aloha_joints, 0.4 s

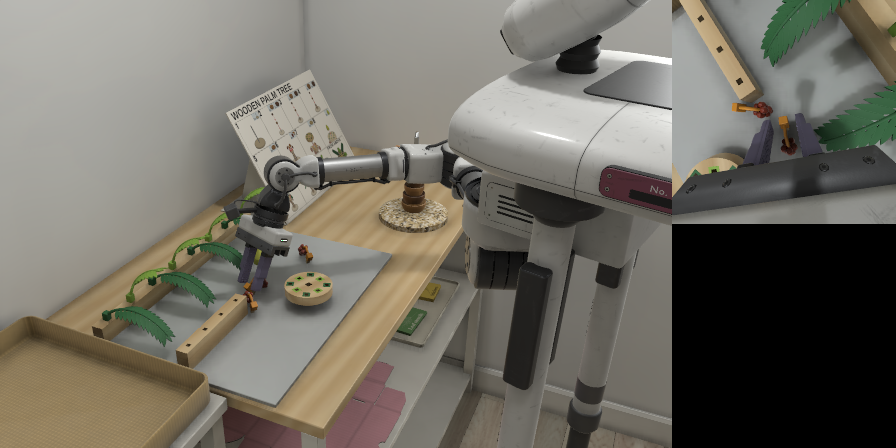R joints 55 90 -89 109 -77 69 -33, 727 90 42, 4 42 -91, 100 -9 1, 32. Torso joints 559. Base. Camera -159 865 774, 57 -68 -46, -76 -64 -1
[0.958, 1.565, -1.556, 1.898, -1.341, 1.210, -0.579, 0.29, 0.559, 0.000, 0.000, 0.000]

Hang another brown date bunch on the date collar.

[0.958, 1.565, -1.555, 1.898, -1.341, 1.210, -0.578, 0.00, 0.559, 0.000, 0.000, 0.000]
